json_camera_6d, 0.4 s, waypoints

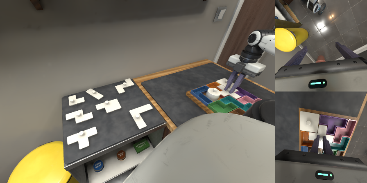R 480 -11 658, 0 76 65, 44 58 -69, 16. L -467 413 54, -1 77 64, 1 64 -77, 128. Base. Head -48 40. Camera 478, 0 -77 -64
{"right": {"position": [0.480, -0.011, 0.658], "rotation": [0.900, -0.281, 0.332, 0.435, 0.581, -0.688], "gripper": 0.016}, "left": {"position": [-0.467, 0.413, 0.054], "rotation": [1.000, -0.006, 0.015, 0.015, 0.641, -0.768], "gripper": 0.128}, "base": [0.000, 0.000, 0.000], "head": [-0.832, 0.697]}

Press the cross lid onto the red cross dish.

{"right": {"position": [0.480, -0.014, 0.655], "rotation": [0.901, -0.281, 0.332, 0.435, 0.580, -0.689], "gripper": 0.031}, "left": {"position": [-0.467, 0.413, 0.054], "rotation": [1.000, -0.006, 0.015, 0.015, 0.641, -0.768], "gripper": 0.128}, "base": [0.000, 0.000, 0.000], "head": [-0.829, 0.697]}
